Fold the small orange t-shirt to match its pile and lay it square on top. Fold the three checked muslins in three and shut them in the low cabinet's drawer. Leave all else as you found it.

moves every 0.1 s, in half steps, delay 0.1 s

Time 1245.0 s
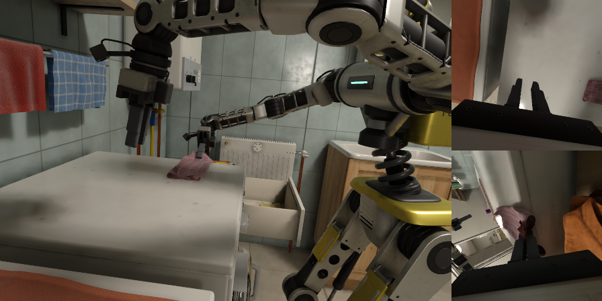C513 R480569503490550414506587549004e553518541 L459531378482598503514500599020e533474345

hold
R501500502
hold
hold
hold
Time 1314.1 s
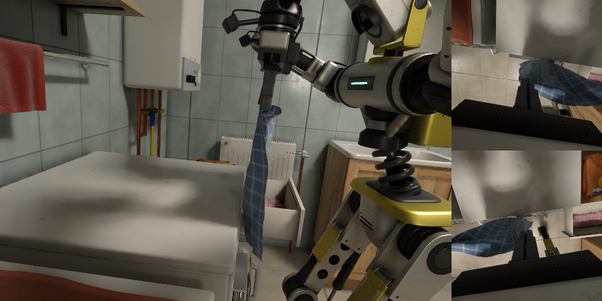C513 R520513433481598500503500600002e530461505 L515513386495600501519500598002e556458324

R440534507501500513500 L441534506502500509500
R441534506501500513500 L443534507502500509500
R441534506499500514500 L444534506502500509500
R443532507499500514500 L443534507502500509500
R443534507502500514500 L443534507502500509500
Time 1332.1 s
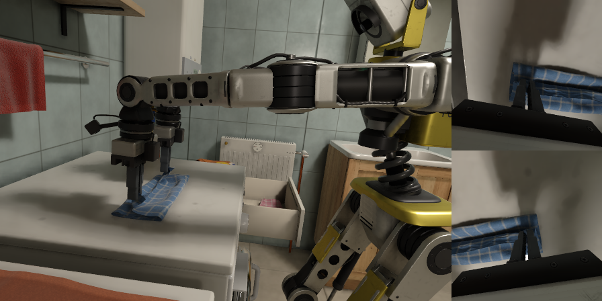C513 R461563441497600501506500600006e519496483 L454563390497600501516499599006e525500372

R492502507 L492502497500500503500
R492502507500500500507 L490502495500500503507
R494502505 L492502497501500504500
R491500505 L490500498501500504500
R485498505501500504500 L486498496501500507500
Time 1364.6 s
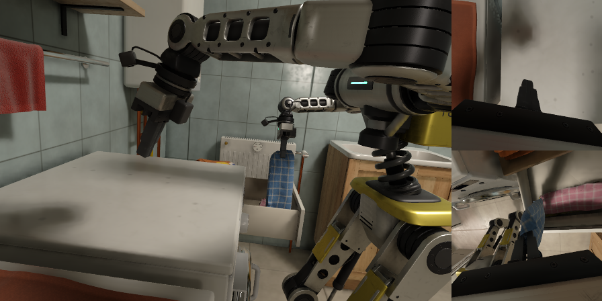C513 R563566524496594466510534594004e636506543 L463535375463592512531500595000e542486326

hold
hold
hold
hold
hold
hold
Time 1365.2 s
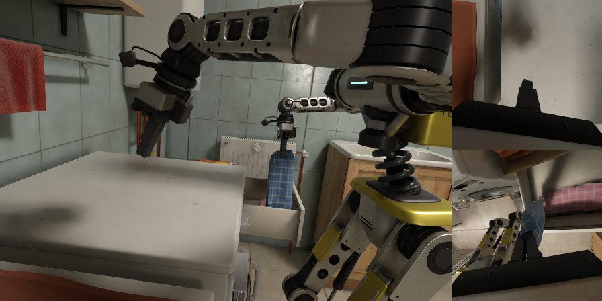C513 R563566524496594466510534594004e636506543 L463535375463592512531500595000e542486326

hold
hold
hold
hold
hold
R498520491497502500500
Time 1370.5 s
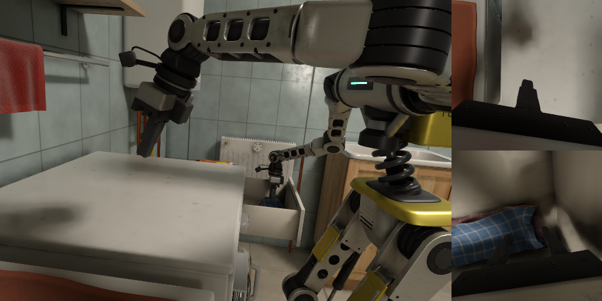C513 R568632575500600499511501599064e615546531 L463535375463592512531500595000e542486326

R501480502
R500466497502500499500
R500458494
R500456494e526472515
R500454494e526470515
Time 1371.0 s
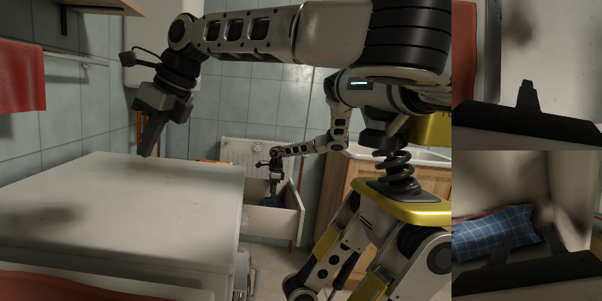C513 R569624575500600500511500599064e621542532 L463535375463592512531500595000e542486326

R499458493
R499474496
hold
hold
hold
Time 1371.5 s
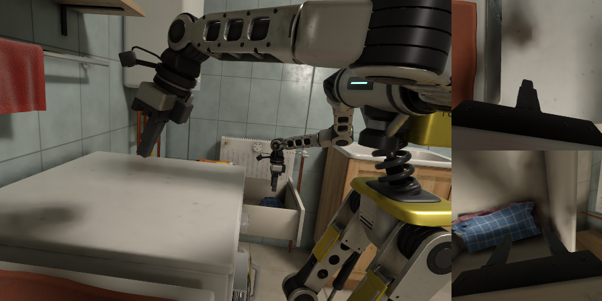C513 R568617574500600500511500599064e623539534 L463535375463592512531500595000e542486326

R501498502489500502500
R501494502476500503500
R503492503471500504500
R503492503470500505500
R503492503470500505500
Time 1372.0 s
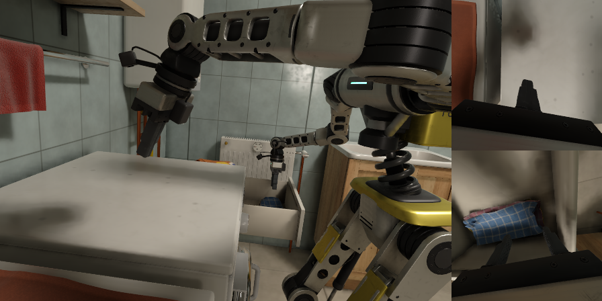C513 R569616575497597477511523597064e618538537 L463535375463592512531500595000e542486326

R501490504471500504500
R503490503470500502500
R503490503470500502500
R501490504473500502500
R501490504474500504500
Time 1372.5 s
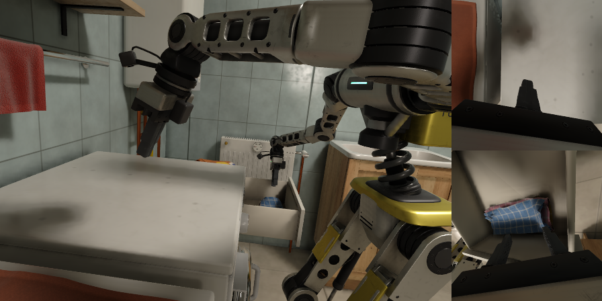C513 R570613576494588452510548587064e605536543 L463535375463592512531500595000e542486326

R501492502483500502500
hold
hold
hold
hold
R494514502511500498484e516514488
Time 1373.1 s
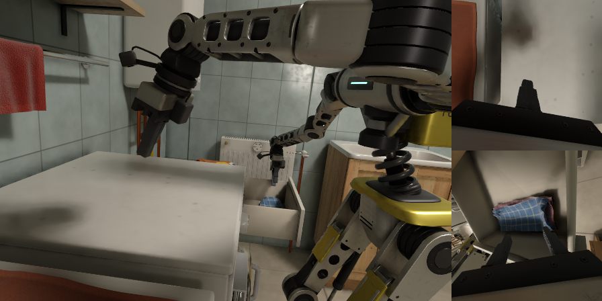C513 R570612576494585448510553584064e599535544 L463535375463592512531500595000e542486326

R485524505523500499468e528526478
R484526506527500498500e530526479
R482526507526500496484
R484526506526500496500
R482526507527500498484
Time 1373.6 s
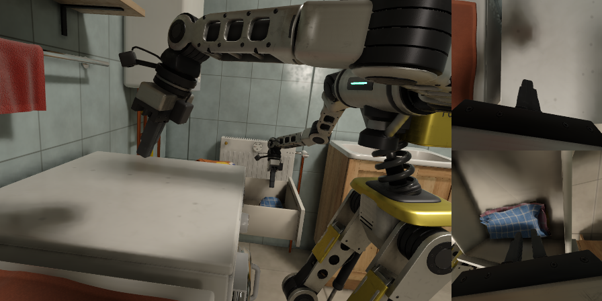C513 R565619577497595468511532594016e605540540 L463535375463592512531500595000e542486326

R484526506526500499500
R484526506524500497500
R490528504517500498500
R496532501510500499500
R497534500506500500500
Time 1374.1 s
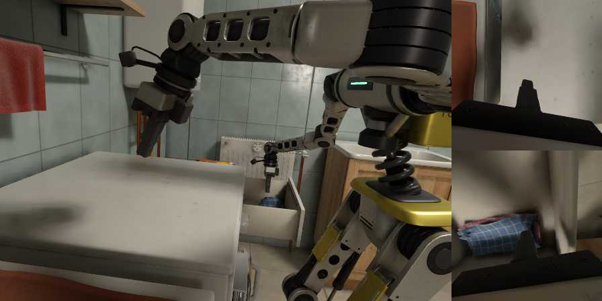C513 R562626579498599486511514598000e607544536 L463535375463592512531500595000e542486326

R499534498504500499500
R499526493
R498520486500500500500
R497518481
R497516481498500501500
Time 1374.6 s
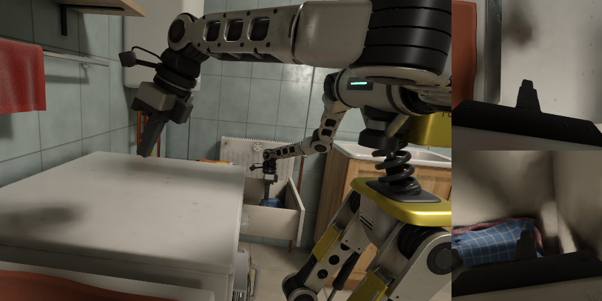C513 R562633576499599488511512599000e604548533 L463535375463592512531500595000e542486326

R497514481
R500514482497500500500
R498512483497500500500
R497508481
R500490482
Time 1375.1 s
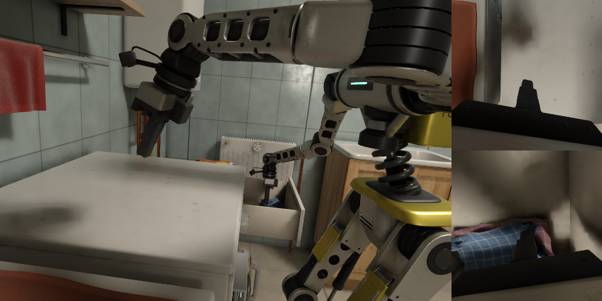C513 R561637571498599486511514598000e604550530 L463535375463592512531500595000e542486326

R504470486
R505460488
R502462487
R502476490e519488507
hold
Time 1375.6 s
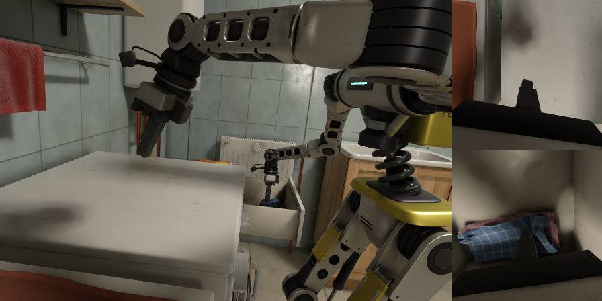C513 R562629568498599486511514598000e612548530 L463535375463592512531500595000e542486326

hold
hold
R503524495490500501500
R505546490483500502500
R503542492486500502500
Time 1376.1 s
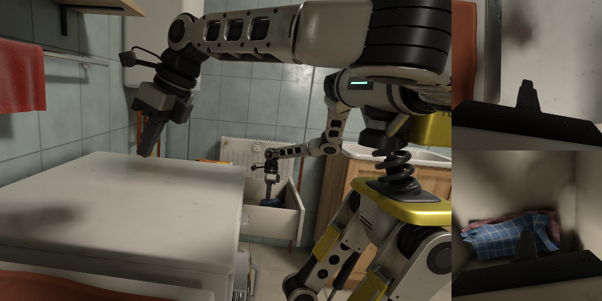C513 R563634566498598479511521597000e608549530 L463535375463592512531500595000e542486326

R500524497
R502518499498500501500
R500518500498500501510
R501512504500500500509
R501504507504500499506
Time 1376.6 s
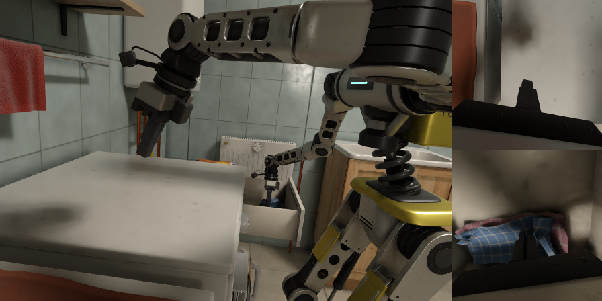C513 R563639566497597476511524596010e603550530 L463535375463592512531500595000e542486326

R501500510507500499500
R502500509506500500514
R502500509504500499500
R502500509504500499508
R501498510506500500500
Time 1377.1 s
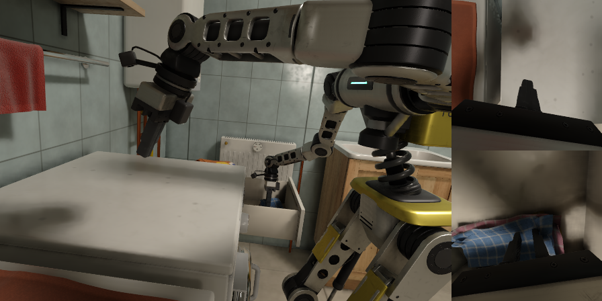C513 R563639568498598481511520597032e604550530 L463535375463592512531500595000e542486326

R501498510507500499508
R501500510
R499500508504500499508
R501500510506500500500
R502500509504500499508
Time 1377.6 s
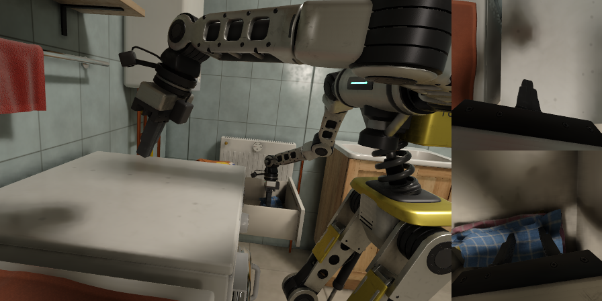C513 R563639571498599486511514598047e604550530 L463535375463592512531500595000e542486326

R501500510504500499500
R499500508504500499508
R501500510504500499500
R501500510506500500509
R501500510
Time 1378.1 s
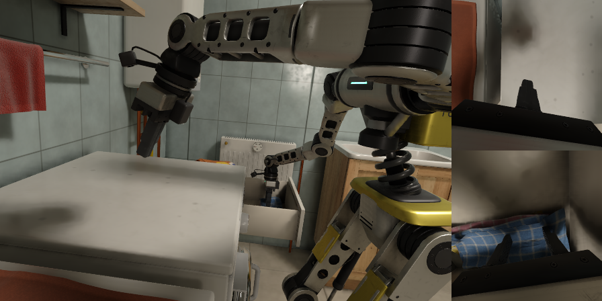C513 R564639574499599490511510599073e604550530 L463535375463592512531500595000e542486326

R502500509503500500507
R501498510504500499500
R501498507504500499500
R501488504
R504476502e519500497
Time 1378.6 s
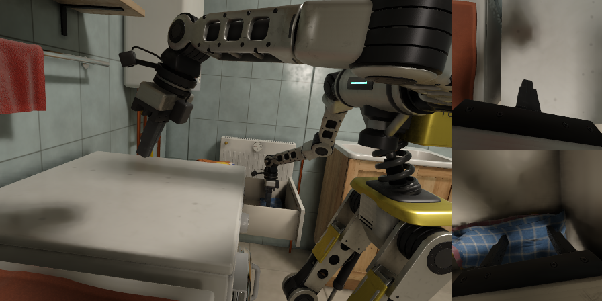C513 R564638576499600493511507599079e605549530 L463535375463592512531500595000e542486326

R506472500e523498499
R504470499500500500490e527490506
R506454498
R509438495496500501491
R511432491493500501500e540470516
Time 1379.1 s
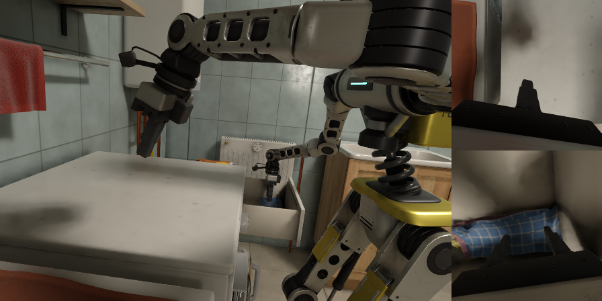C513 R566626575499600493511508599060e614546531 L463535375463592512531500595000e542487326

R509438492494500500500e535472512
R506462495
hold
hold
hold
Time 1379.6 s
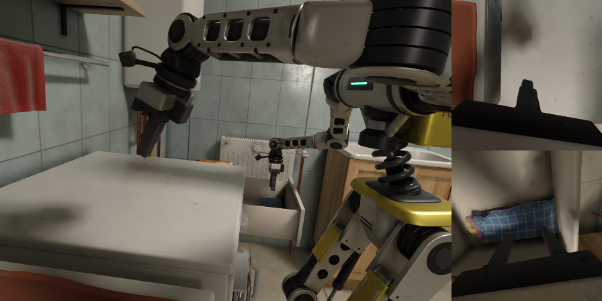C513 R567617574499599490511510599060e619542533 L463535375463592512531500595000e542486326

R500500500
hold
R504476499500500500492e515482508
R509436495503500500500e540456518
R515408493504500499492e555432527
R518402490504500499500e553416531
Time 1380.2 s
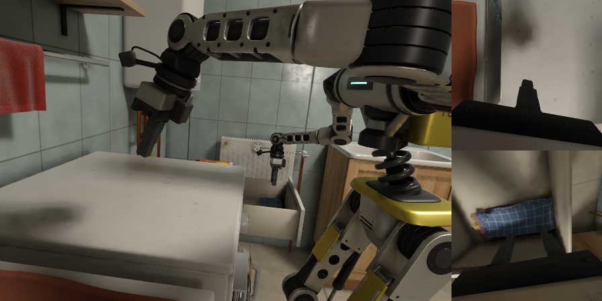C513 R569606573499600492511508599044e626534536 L463535375463592512531500595000e542486326

R515400490503502500492e547406530
R514400488503500500500e540414521
R511424491e526438512
R505464496
hold
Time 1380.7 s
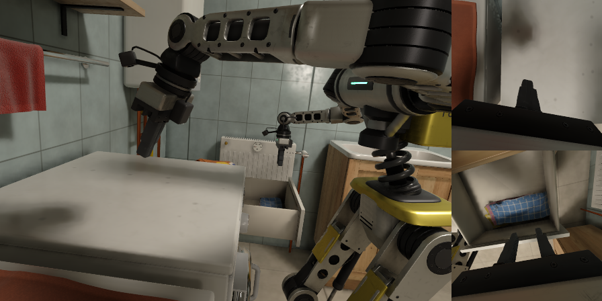C513 R572585571499600495511505599036e635516541 L463535375463592512531500595000e542486326

R501500502
hold
hold
R498500501502502499500
R500500503503502500500e500494503
R500500506504504502500e503488503
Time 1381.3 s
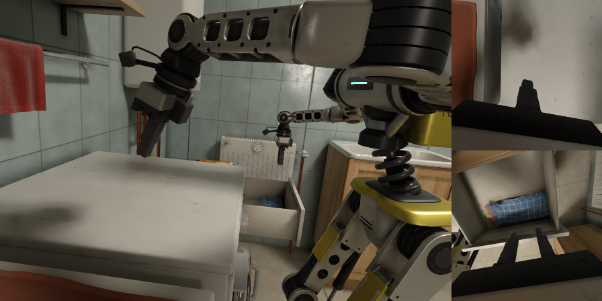C513 R572585571499600495512505599036e635515541 L463535375463592512531500595000e542486326

R501500507504506502500e504482505
R501500510505506503500e502476506
R499502511508506503500e505470506
R499502511508508503500e502466509
R499502511507510505500e504464507
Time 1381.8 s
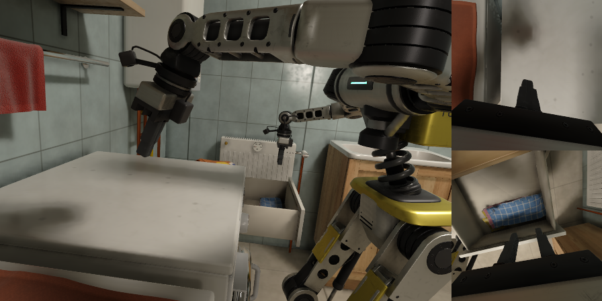C513 R572585574497600501518499598036e636508543 L463535375463592512531500595000e542487326

R498500513508512506500e498460510
R499502511509512508500e499456508
R498504510508512509500e495456510
R497504508507512508500e489454512
R497504505505512509500e485450513
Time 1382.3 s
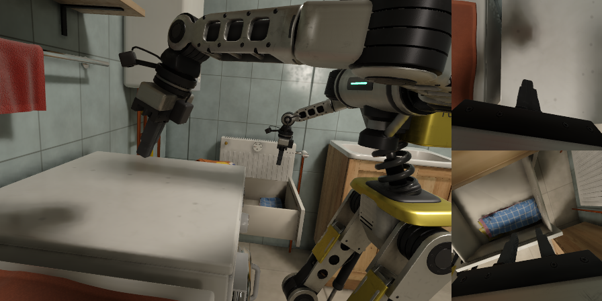C513 R571586576491599509528494596036e634497546 L463535375463592512531500595000e542487326

R497506500505514512500e481446511
R499508496503514513500e478448511
R498510491501514513500e475452511
R499510490498516513500e468452512
R503512485495516512500e461454513
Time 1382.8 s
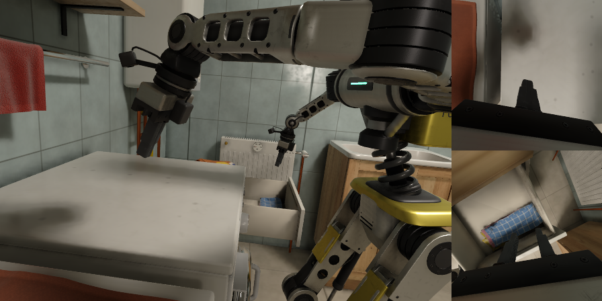C513 R571588575482598513541496591036e628483549 L463535375463592512531500595000e542486326

R506514479493518514500e460460511
R509514474491520514500e457466511
R513514470489520512500e455468510
R516514467488522513500e453472509
R521514466485524513500e453478509
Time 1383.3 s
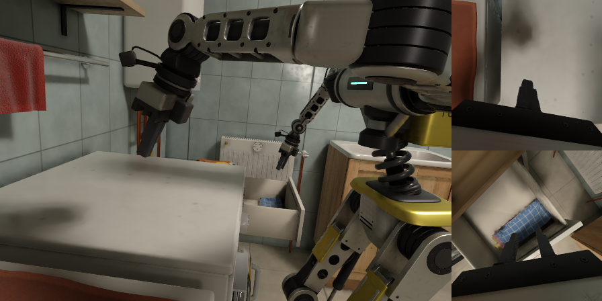C513 R573592569472596509557509582036e616473552 L463535375463592512531500595000e542487326

R524512466484526512500e450484509
R528510465482526510500e450490509
R532506464482526510500e454494508
R536504466482528510500e456498507
R538502467482530507500e456506507
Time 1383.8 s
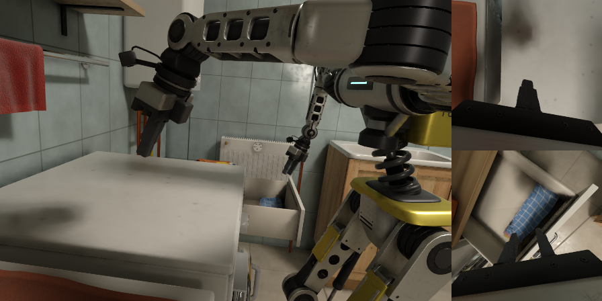C513 R582594558463593502575529560036e603471554 L463535375463592512531500595000e542486326

R538498470482532507500e463508506
R539492474482532507500e467510505
R541490477484530506500e467512505
R541488480487530506500e473514505
R540488482488528505500e476518505
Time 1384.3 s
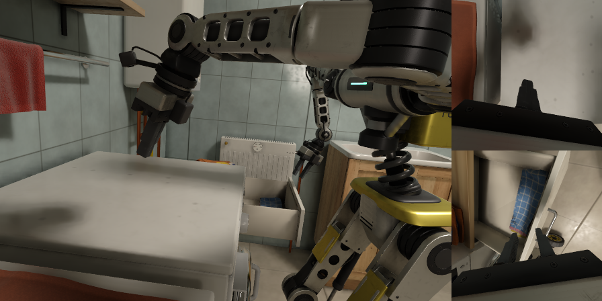C513 R592592552458591499585540534036e594474555 L463535375463592512531500595000e542486326

R538486486488528505500e480516504
R535484488488526505500e484516503
R532482491490524504500e486516502
R530482492493522504500e491514502
R527484495494520502500e491514502
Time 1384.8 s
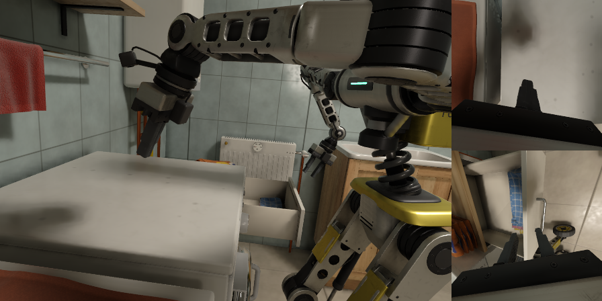C513 R602588549454589501589546507036e590478556 L463535375463592512531500595000e542487326

R523486496496518501500e489512502
R520486496497516503500
R517488498497512503500
R513490499497508503500
R507494499498506501500
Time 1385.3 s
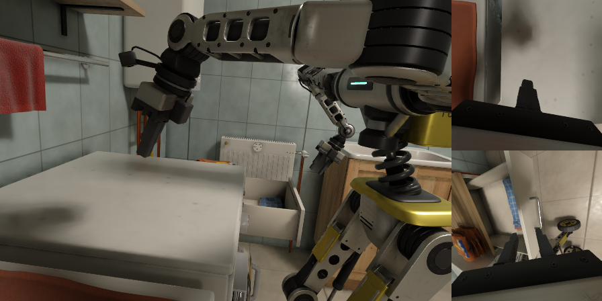C513 R608584548452588505587548492036e589480557 L463535375463592512531500595000e542486326

R504498499
hold
hold
R500506500501500502497
R497534500501500507500
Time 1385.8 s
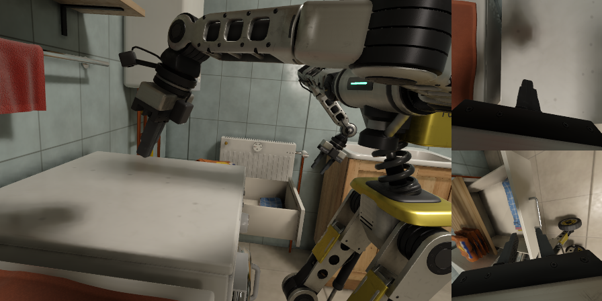C513 R608584548452588505587548490036e589481557 L463535375463592512531500595000e542486326

R496566498500500516497
R496582498501500520500
R496584498503500519500
R495582497503500519500
R495582497503502519496
